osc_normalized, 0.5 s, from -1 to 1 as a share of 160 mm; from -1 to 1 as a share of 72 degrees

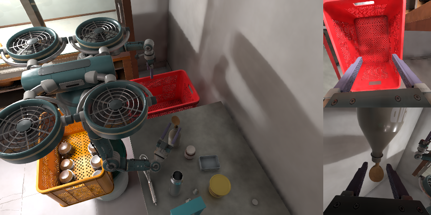R 398 -207 212, 68 64 35, -69 73 0, 50. L 397 296 161, 0 0 -100, 0 100 0, 80. Camera 146 -770 1192, 18 58 -80, 96 -29 1

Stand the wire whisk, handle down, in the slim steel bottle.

[-0.473, -0.212, -0.032, -0.176, 0.106, 0.054, -0.24, 0.000, 0.000, 0.000, 0.000, 0.000, 0.000, -1.00]
